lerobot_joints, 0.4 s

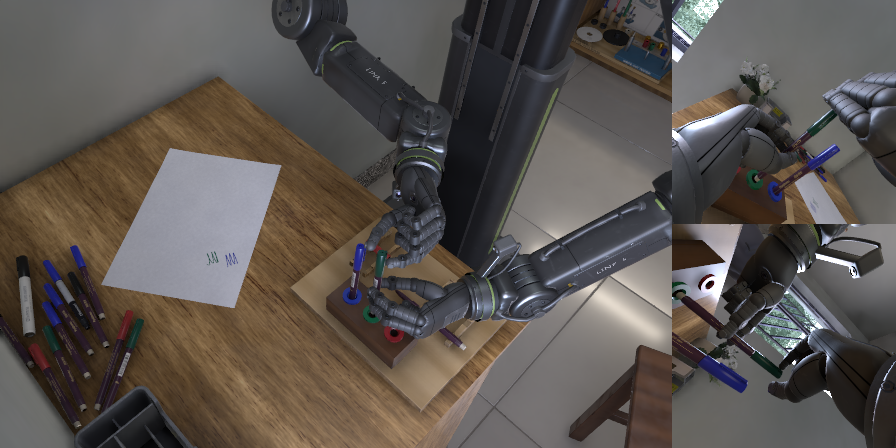R joints 29 2 -83 87 -62 -47 2, 459 185 197, 100 -4 0, 4 100 0, 11, tips 13 22 105, 12 56 105, 5 36 62, -9 34 55, -18 33 50. L joints 2 45 -44 84 35 35 92, 461 188 116, 36 -93 0, -93 -36 -3, 5, tips 13 -30 104, 19 -48 105, 6 -47 105, -8 -36 47, -18 -35 43. Torso joints 799. Base. Camera 788 415 763, -44 -42 -79, -71 71 2
{"right_j1.pos": 29.2, "right_j2.pos": 2.1, "right_j3.pos": -83.4, "right_j4.pos": 87.1, "right_j5.pos": -62.1, "right_j6.pos": -47.0, "right_j7.pos": 1.7, "right_grip.pos": 14, "right_thumb_x.pos": 12.7, "right_thumb_y.pos": 22.3, "right_thumb_z.pos": 104.9, "right_index_x.pos": 12.4, "right_index_y.pos": 56.0, "right_index_z.pos": 105.1, "right_middle_x.pos": 5.3, "right_middle_y.pos": 36.3, "right_middle_z.pos": 62.4, "right_ring_x.pos": -8.6, "right_ring_y.pos": 33.8, "right_ring_z.pos": 55.5, "right_little_x.pos": -18.3, "right_little_y.pos": 32.9, "right_little_z.pos": 50.1, "left_j1.pos": 1.6, "left_j2.pos": 45.4, "left_j3.pos": -44.5, "left_j4.pos": 84.0, "left_j5.pos": 35.3, "left_j6.pos": 34.7, "left_j7.pos": 91.8, "left_grip.pos": 7, "left_thumb_x.pos": 12.7, "left_thumb_y.pos": -29.8, "left_thumb_z.pos": 104.3, "left_index_x.pos": 19.5, "left_index_y.pos": -48.1, "left_index_z.pos": 105.1, "left_middle_x.pos": 5.5, "left_middle_y.pos": -47.4, "left_middle_z.pos": 105.4, "left_ring_x.pos": -8.1, "left_ring_y.pos": -35.7, "left_ring_z.pos": 47.0, "left_little_x.pos": -18.3, "left_little_y.pos": -35.1, "left_little_z.pos": 42.9, "t1.pos": 799.3, "forward.pos": 0.0, "left.pos": 0.0, "turn_left.pos": 0.0}

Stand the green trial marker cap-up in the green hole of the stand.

{"right_j1.pos": 28.5, "right_j2.pos": 1.5, "right_j3.pos": -84.0, "right_j4.pos": 83.5, "right_j5.pos": -65.7, "right_j6.pos": -46.1, "right_j7.pos": 6.0, "right_grip.pos": 14, "right_thumb_x.pos": 12.8, "right_thumb_y.pos": 21.8, "right_thumb_z.pos": 104.9, "right_index_x.pos": 12.5, "right_index_y.pos": 56.4, "right_index_z.pos": 104.9, "right_middle_x.pos": 5.0, "right_middle_y.pos": 36.1, "right_middle_z.pos": 62.0, "right_ring_x.pos": -8.6, "right_ring_y.pos": 33.9, "right_ring_z.pos": 54.7, "right_little_x.pos": -18.1, "right_little_y.pos": 32.8, "right_little_z.pos": 50.1, "left_j1.pos": 2.0, "left_j2.pos": 44.9, "left_j3.pos": -45.0, "left_j4.pos": 82.7, "left_j5.pos": 34.9, "left_j6.pos": 35.4, "left_j7.pos": 92.2, "left_grip.pos": 0, "left_thumb_x.pos": 13.8, "left_thumb_y.pos": -39.1, "left_thumb_z.pos": 101.3, "left_index_x.pos": 19.3, "left_index_y.pos": -45.1, "left_index_z.pos": 103.7, "left_middle_x.pos": 5.5, "left_middle_y.pos": -42.8, "left_middle_z.pos": 103.8, "left_ring_x.pos": -8.2, "left_ring_y.pos": -35.0, "left_ring_z.pos": 47.7, "left_little_x.pos": -18.1, "left_little_y.pos": -35.1, "left_little_z.pos": 42.9, "t1.pos": 799.3, "forward.pos": 0.1, "left.pos": -0.1, "turn_left.pos": 0.0}
